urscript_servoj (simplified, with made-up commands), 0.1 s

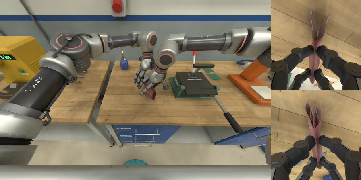R joints 110 33 -108 106 -85 72 138, 513 -107 126, 20 8 -98, -39 92 -1, 2, tips 0 -9 145, 23 87 142, 0 11 147, -23 78 145. L joints 101 -2 -107 52 -59 86 -18, 573 -81 125, -19 -8 -98, 38 -92 0, 2, tips 0 10 146, 23 -80 144, 0 -9 147, -23 -80 144. Torso joints 673. Base. Head 0 48. Camera 128 -2 521, 67 0 -74, 0 -100 0
right: servoj([1.9284, 0.5730, -1.8807, 1.8476, -1.4778, 1.2480, 2.4141])
right: rq_move(251)
right: set_thumb([0.000, -0.009, 0.145])
right: set_index([0.023, 0.087, 0.142])
right: set_middle([0.000, 0.011, 0.147])
right: set_ring([-0.023, 0.078, 0.145])
left: servoj([1.7570, -0.0382, -1.8727, 0.9042, -1.0345, 1.5092, -0.3059])
left: rq_move(252)
left: set_thumb([0.000, 0.010, 0.146])
left: set_index([0.023, -0.080, 0.144])
left: set_middle([0.000, -0.009, 0.147])
left: set_ring([-0.023, -0.080, 0.144])
set_torso([0.673])
set_base([0.000, 0.000, 0.0000])
set_head([0.0005, 0.8389])

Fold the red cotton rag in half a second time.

right: servoj([1.8951, 0.5005, -1.8875, 1.8594, -1.5199, 1.2199, 2.5075])
right: rq_move(255)
right: set_thumb([0.000, 0.005, 0.139])
right: set_index([0.023, 0.089, 0.140])
right: set_middle([0.000, -0.010, 0.137])
right: set_ring([-0.023, 0.079, 0.145])
left: servoj([1.7417, 0.0549, -1.8792, 1.0482, -1.0680, 1.4518, -0.2686])
left: rq_move(255)
left: set_thumb([0.000, 0.001, 0.142])
left: set_middle([0.000, 0.002, 0.142])
set_base([0.000, 0.000, 0.0002])
set_head([-0.0009, 0.8387])
